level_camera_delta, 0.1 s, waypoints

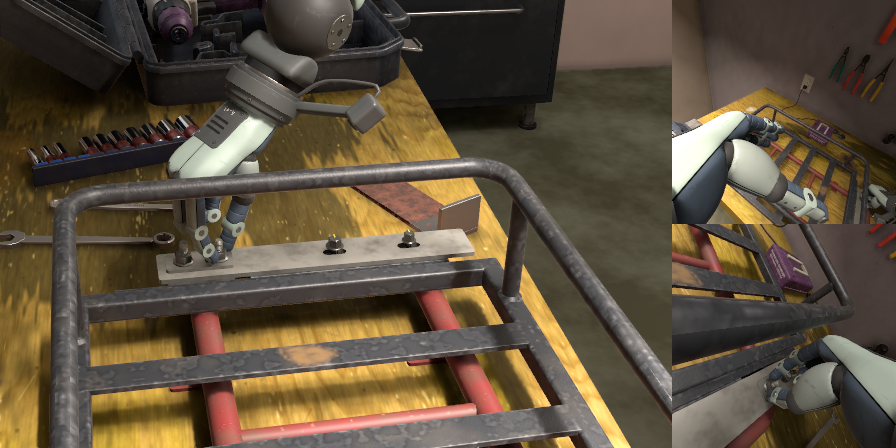R -86 483 790, 0 100 0, -81 0 -59, 1, tips 8 30 105, 18 48 105, 6 38 58, -8 36 51. L 242 119 584, -71 53 46, 44 -17 88, 81, tips 13 10 103, 18 -89 104, 3 -89 105, -11 -90 102. Camera 1470, 1 50 86, 100 -2 0

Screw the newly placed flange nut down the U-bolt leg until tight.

R500499500500501500499t502506498i499494498m500500499r500500499 L500500500500500500500
